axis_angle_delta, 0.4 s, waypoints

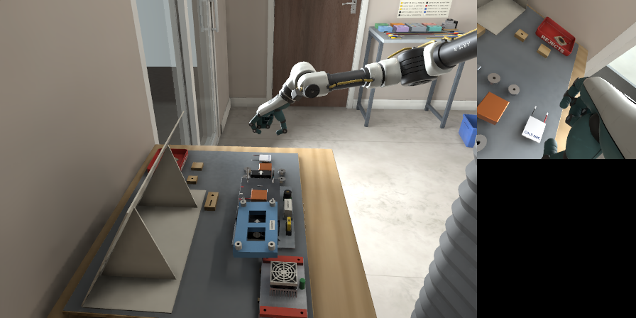R 425 -608 933, 1 5 -100, 93 -36 -1, 30, tips 16 15 107, 16 78 107, 6 43 74, -10 40 66, -21 39 59. Base. Camera 728 378 1466, -17 -84 -52, -98 21 -2

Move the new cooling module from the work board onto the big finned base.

position: 0.5 0.3 -6.6; rotation: -0.62 0.03 0.79 4.6; gripper: 3.0; thumb: 0.0 0.0 0.0; index: 0.0 0.0 0.0; middle: 0.0 0.0 0.0; ring: 0.0 0.0 -0.1; little: 0.0 0.0 0.0
base: 0.0 0.0 0.0
